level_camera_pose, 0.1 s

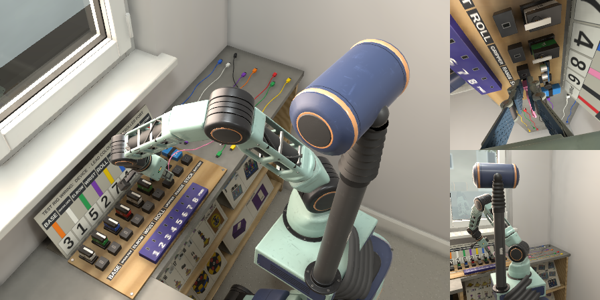R -175 1118 909, 24 87 43, -87 0 50, 11. Base. Camera 1187, 0 74 67, 100 0 0
R456779477524587543413500550011 B500500500

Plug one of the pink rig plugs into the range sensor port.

R455780476523586545413498549000
